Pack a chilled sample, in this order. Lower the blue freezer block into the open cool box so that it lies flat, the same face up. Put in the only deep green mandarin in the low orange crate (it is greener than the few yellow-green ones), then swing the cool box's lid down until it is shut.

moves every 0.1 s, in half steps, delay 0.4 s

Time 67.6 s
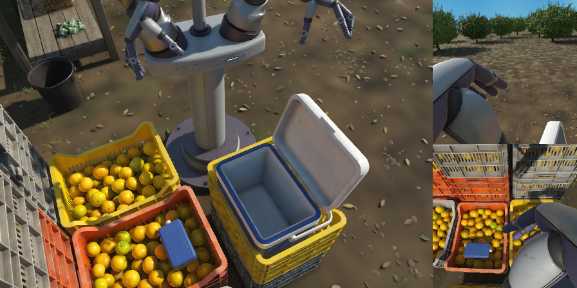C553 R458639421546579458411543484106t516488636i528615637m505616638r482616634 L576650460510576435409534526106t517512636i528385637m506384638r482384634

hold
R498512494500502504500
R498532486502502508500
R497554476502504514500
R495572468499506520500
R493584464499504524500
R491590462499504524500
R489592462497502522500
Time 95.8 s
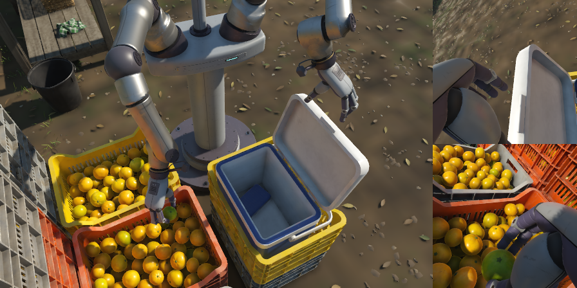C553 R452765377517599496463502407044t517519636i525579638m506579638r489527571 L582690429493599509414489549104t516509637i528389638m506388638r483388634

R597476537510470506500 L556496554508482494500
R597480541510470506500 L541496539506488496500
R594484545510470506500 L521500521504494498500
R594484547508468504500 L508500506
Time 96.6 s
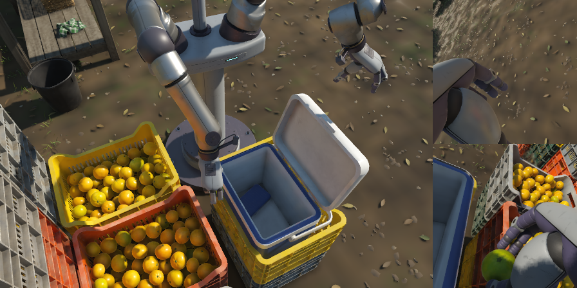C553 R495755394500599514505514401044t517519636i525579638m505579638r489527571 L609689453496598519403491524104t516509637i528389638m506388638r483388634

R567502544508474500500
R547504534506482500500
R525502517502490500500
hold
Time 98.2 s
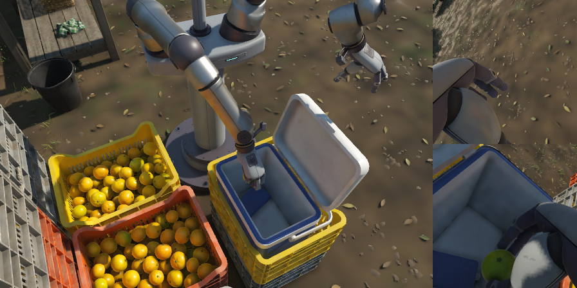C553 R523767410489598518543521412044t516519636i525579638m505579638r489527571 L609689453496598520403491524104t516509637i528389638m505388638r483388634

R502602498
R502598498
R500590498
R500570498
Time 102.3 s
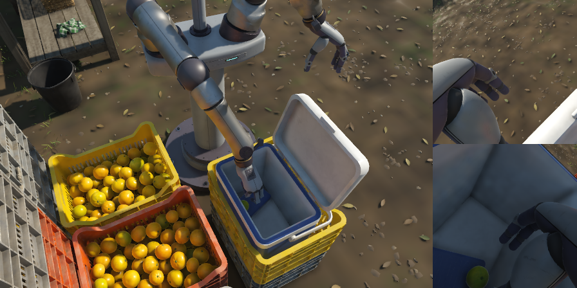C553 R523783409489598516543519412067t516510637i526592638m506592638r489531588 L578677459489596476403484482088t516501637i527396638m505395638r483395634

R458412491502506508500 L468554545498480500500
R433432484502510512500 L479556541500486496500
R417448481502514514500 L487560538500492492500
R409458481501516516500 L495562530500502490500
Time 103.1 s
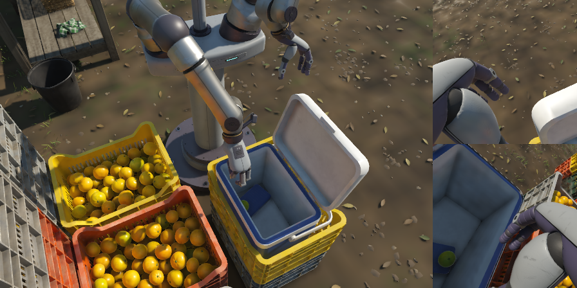C553 R507747406481597518533523409067t516510637i526592638m506592638r489531588 L562699476496594466412481457089t516501637i527396638m505395638r483395634

R406460491501516516500 L512536456484526497500
R406460493501516516500 L518520449482520499500
R408458493502516514500 L524506447482512499500
R406456495500516514500 L524500455486506500500
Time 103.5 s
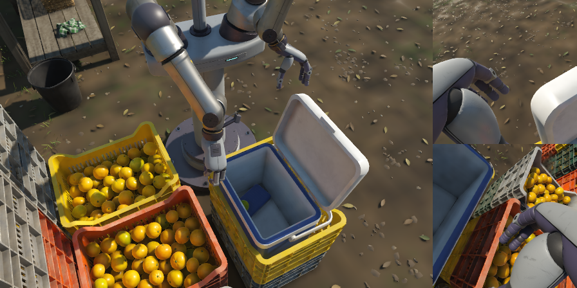C553 R486738403473594521520527406067t516510637i526592638m506592638r489531588 L564712475498593463405486472089t516501637i527396638m505395638r483395634

R406456499500516514500 L519500467
R410456501500516514500 L513498472498500498500
R414458501502514512500 L511498476498500498500
R430466502502512510500 L506500486
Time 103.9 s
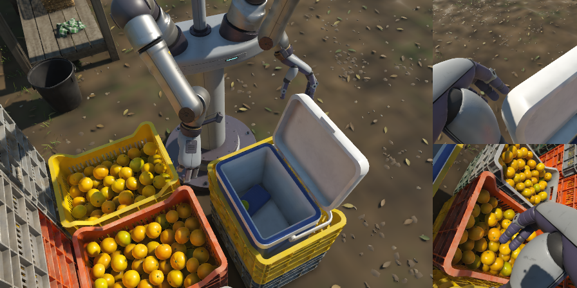C553 R465728402466590526505529404067t516510637i526592638m506592638r489531588 L567715464492587452402484487089t516501637i527396638m505395638r483395634

R450476502500510508500
R474488501
hold
R500500500
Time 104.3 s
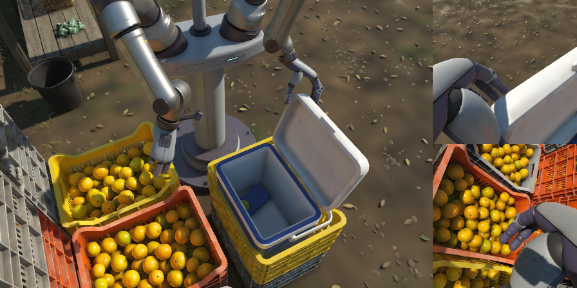C553 R446719402461587530492529405067t516510637i526592638m506592638r489531588 L570715459493586450402485488089t516501637i527396638m506395638r483395634

R500500500500500502500
hold
hold
L494498496500498496500t500499500i500502500m500503500r500503500
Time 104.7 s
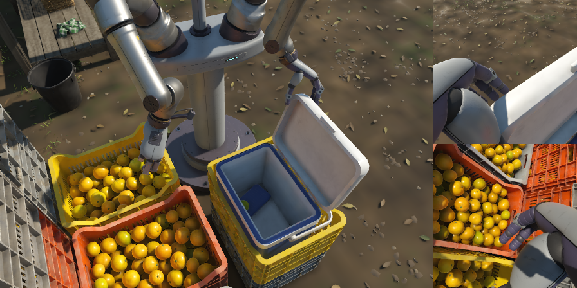C553 R441717402460586531488528405067t516510637i526592638m506592638r489531588 L570715458493586450402485488089t516501637i527396638m505395638r483395634

L486498492498498492500t500494500i499508500m500508500r501508500
L482498487498500490500t500490500i499510500m500510500r501510500
L478498487498500488500i500504500m500505500r500505500
L465494483497498480500t500498500i500499500m500504500r500504500
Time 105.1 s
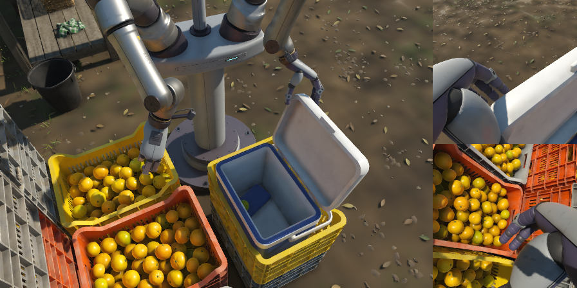C553 R441717402459586531487528405067t516510637i526592638m505592638r489531588 L570715458493586450402485488089t516501637i527396638m505395638r483395634

R500500500 L451490478493496474500t500498500
L439492478485494473500t500500499i500503500m500501500r500505500
L435498482479492477500t500495500i499507500m500501500
L440506486472490485500t500491499i499510500m500503499
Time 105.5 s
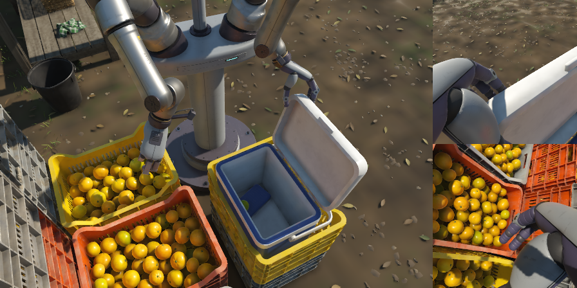C553 R441717402459586531487528405067t516510637i526592638m506592638r489531588 L566714456501586449401494487073t517493637i527402638m506404638r484404634

L446514486466488493500t500490500
L447518484464492495500t500502500i500502500m500501500r500498500
L441522480468496491500m500499501
L435524474479500479500
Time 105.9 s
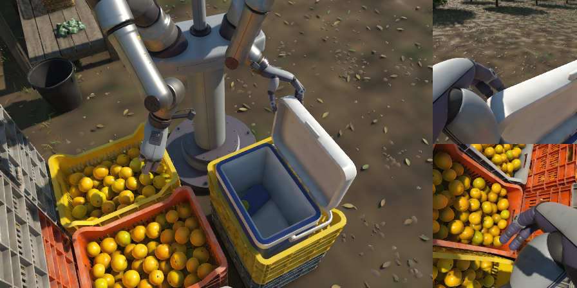C553 R441717402459586531487528405067t516510637i526592638m505592638r489531588 L554713451519577440402509481069t517490637i527403638m505406638r485408634

L431526468491502470500i500499500m500499500r500499500
L433530470499506466500
L439532472503510466500
L445532474507512466500
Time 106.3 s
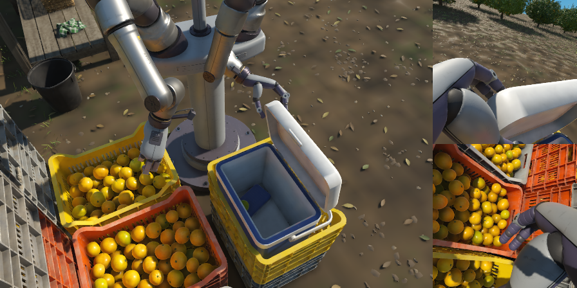C553 R441717402459586531487528405067t516510637i526592638m506592638r489531588 L542716446527559424404511474066t517489637i526407638m506407638r484407634

L451534474509512466500
L453538476511514466500
L457542477513516468500
L459544477513516468500
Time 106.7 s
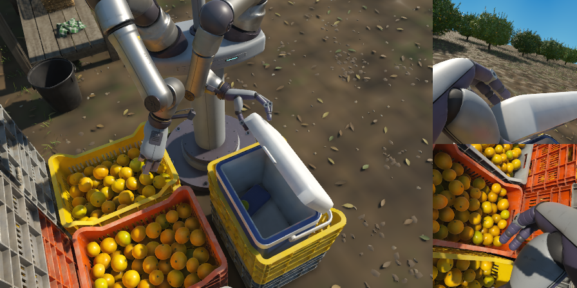C553 R441717402459586531487528405067t516510637i526592638m506592638r489531588 L528722440538551423409535478068t517491637i526406638m505406638r484406634

L463544477513514468500t499498500
L465546479515514470500
L467550481517514471500
L471552483519514471500
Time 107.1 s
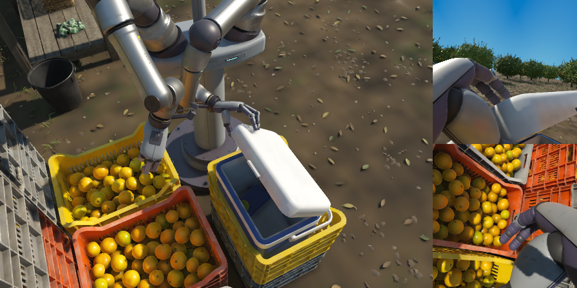C553 R441717402459586531487528405067t516510637i526592638m506592638r489531588 L518730434543547423419558490069t517492637i526406638m505406638r484406634

L475552483521514471500
L479550483521514473500t499497500
L482548485521512475500
L486542488521510479500
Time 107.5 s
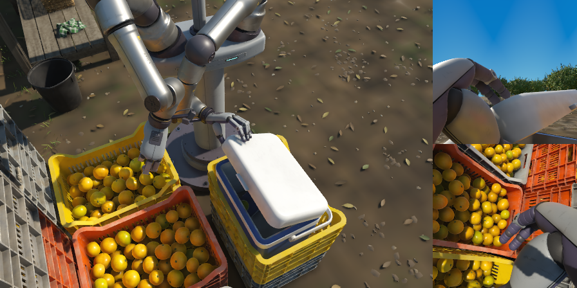C553 R441717402459586531487528405067t516510637i526592638m506592638r489531588 L510740430547545424435575504069t517492637i526406638m505406638r484406634

L490532490517510483500
L494522494512508488500t499497500
L496516498510504492500t499496500
L494510504
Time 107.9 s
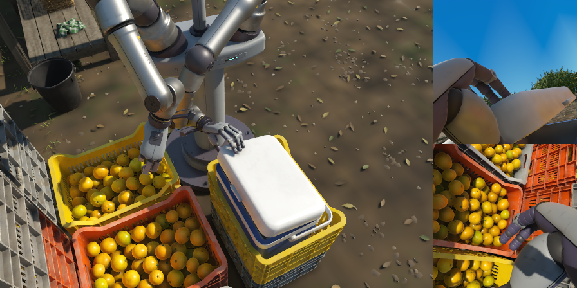C553 R441717402459586531487528405067t516510637i526592638m506592638r489531588 L506751427551546427452585520069t517492637i526406638m506406638r484406634

L492506514504502500500
L491502518504502502500
L491502518504500502500
L491502518504496502500t500497500
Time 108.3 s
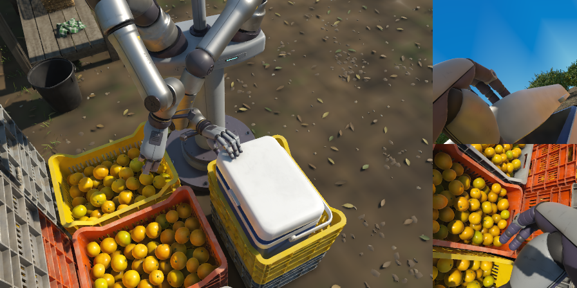C553 R441717402459586531487528405067t516510637i526592638m505592638r489531588 L504756427552548430460587529068t516491637i526406638m505406638r484406634

L489502520504494502500
L489502516504492502500
L492502514504492502500
L496502508t501500500
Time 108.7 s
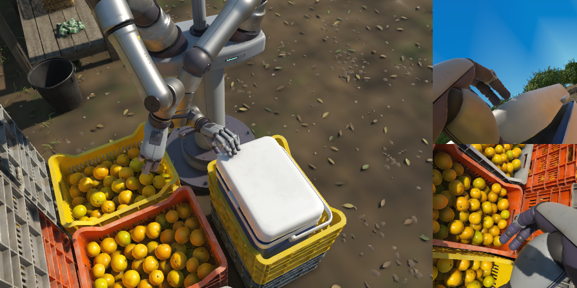C553 R441717402459586531487528405067t516510637i526592638m505592638r489531588 L502757430552550430459586531068t516491637i526406638m506406638r484406634

Lt501502500
hold
Lt500502500
L500498500t500503500i500498500m500498500r500497500
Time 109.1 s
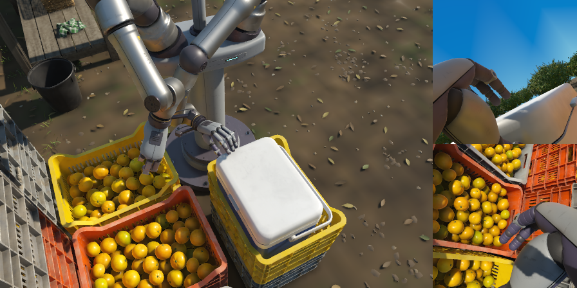C553 R441717402459586531487528405067t516510637i526592638m506592638r489531588 L500758434555552435456584531065t516488637i526406638m505406638r484406634

L500490500500496500500t500509500i501493500m500492500r499492500
L498480500500494500500t500514500i501487500m500487500r499487500
L498474502500494500500t500514500i501487500m500486500r499488500
L498468502i501491500r499491500
L498454504500496500500
L498438504500494500500
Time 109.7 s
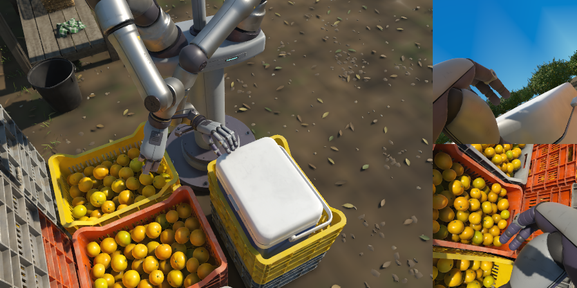C553 R441717402459586531487528405067t516510637i526592638m505592638r489531588 L500757434555552435456584531072t517493637i527404638m506404638r484403634

L504426508500492500500
L512418512500488498500
L521416517500486498500
L525424517502486498500
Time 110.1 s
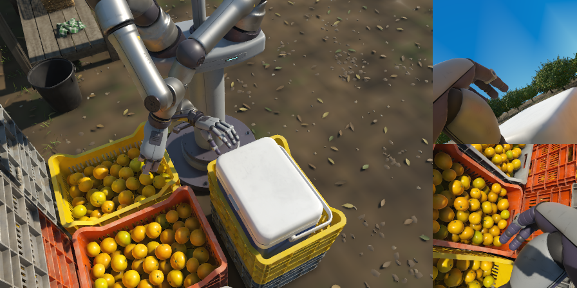C553 R441717402459586531487528405067t516510637i526592638m506592638r489531588 L500749435557553437455584529099t516507637i528391638m506390638r483391634

L524442515502490500500
L518456511500492500500
L510476506
hold
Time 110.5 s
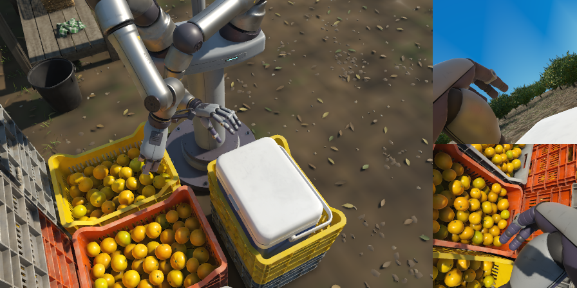C553 R441717402459586531487528405067t516510637i526592638m505592638r489531588 L503732438562553442453584526100t516507637i528391638m505390638r483390634

hold
hold
hold
hold
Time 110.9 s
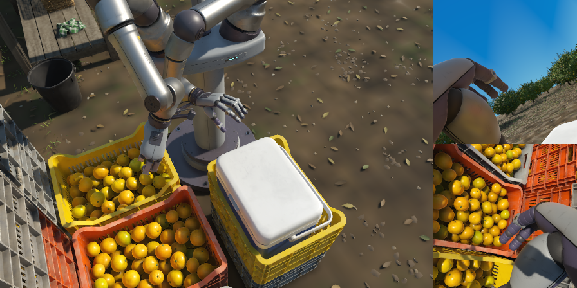C553 R441717402459586531487528405067t516510637i526592638m505592638r489531588 L507722440565553446451584524100t516507637i528391638m505390638r483390634

hold
hold
hold
hold
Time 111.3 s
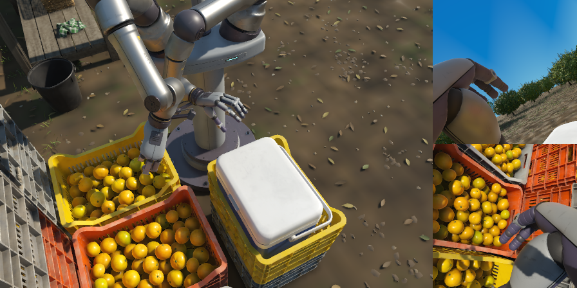C553 R441717402459586531487528405067t516510637i526592638m505592638r489531588 L507722440565553446452584524100t516507637i528391638m506390638r483390634

hold
hold
hold
hold
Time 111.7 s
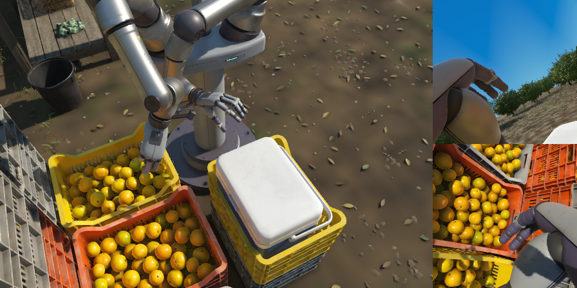C553 R441717402459586531487528405067t516510637i526592638m506592638r489531588 L507722440565553446452584524100t516507637i528391638m506390638r483390634

hold
hold
hold
hold
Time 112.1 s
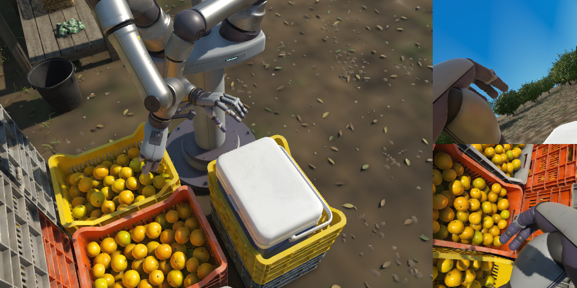C553 R441717402459586531487528405067t516510637i526592638m506592638r489531588 L507722440565553446452584524100t516507637i528391638m505390638r483390634

done
